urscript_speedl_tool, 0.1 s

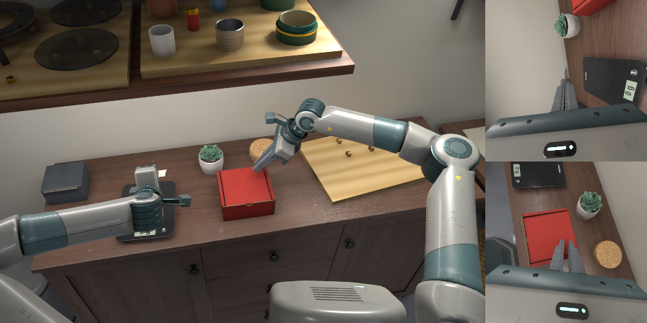R 41 842 798, -50 86 13, 19 -3 98, 11. L -251 780 703, -15 50 85, 9 86 -50, 0. Base. Camera 961, -1 72 70, 100 1 0

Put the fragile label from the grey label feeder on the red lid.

speedl(in_tool([0.000, 0.000, 0.000, 0.00, 0.00, 0.00]), a=5) # right
rq_move(238) # right
speedl(in_tool([0.234, 0.025, -0.024, 0.00, 0.00, 0.00]), a=5) # left
rq_move(255) # left
set_base([0.000, 0.000, 0.00])
